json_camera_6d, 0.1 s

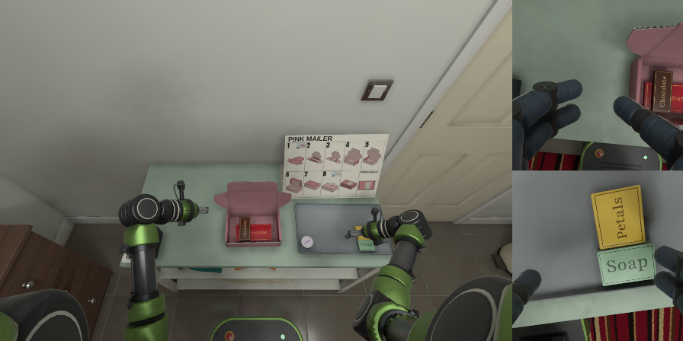R 410 260 957, 0 44 90, 100 8 -4, 94, tips 0 -56 146, 12 54 146, -12 55 146. L -209 131 816, -1 15 99, 100 -2 1, 26, tips 0 22 145, 12 -21 146, -12 -21 147. Base. Head 0 54. Camera 1007, 0 -57 -82
{"right": {"position": [0.410, 0.260, 0.957], "rotation": [0.087, -0.896, 0.436, 0.996, 0.078, -0.037], "gripper": 0.094, "thumb": [0.000, -0.056, 0.146], "index": [0.012, 0.054, 0.146], "middle": [-0.012, 0.055, 0.146]}, "left": {"position": [-0.209, 0.131, 0.816], "rotation": [-0.017, -0.988, 0.153, 1.000, -0.016, 0.011], "gripper": 0.026, "thumb": [0.000, 0.022, 0.145], "index": [0.012, -0.021, 0.146], "middle": [-0.012, -0.021, 0.147]}, "base": [0.000, 0.000, 0.000], "head": [-0.001, 0.949]}

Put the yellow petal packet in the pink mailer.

{"right": {"position": [0.441, 0.234, 0.981], "rotation": [0.025, -0.908, 0.419, 1.000, 0.020, -0.015], "gripper": 0.074, "thumb": [0.000, -0.046, 0.146], "index": [0.012, 0.045, 0.146], "middle": [-0.012, 0.046, 0.147]}, "left": {"position": [-0.209, 0.131, 0.815], "rotation": [-0.018, -0.988, 0.152, 1.000, -0.016, 0.011], "gripper": 0.025, "thumb": [0.000, 0.022, 0.145], "index": [0.012, -0.021, 0.146], "middle": [-0.012, -0.022, 0.146]}, "base": [0.000, 0.000, 0.000], "head": [-0.001, 0.949]}
